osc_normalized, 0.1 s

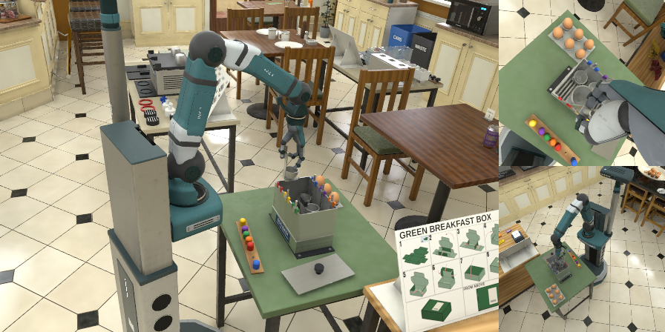R 414 -10 314, -59 19 -79, 75 -25 -62, 26, tips 19 57 114, 23 78 96, 4 120 123. Base. Camera -440 -996 1033, 51 69 -51, 82 -57 5

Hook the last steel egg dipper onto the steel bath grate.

[0.007, 0.011, -0.056, 0.001, 0.005, -0.012, 0.76, 0.000, 0.000, 0.000, 0.000, 0.000, 0.000, 0.000, 0.000, 0.000, 0.000, 0.000, 0.000]
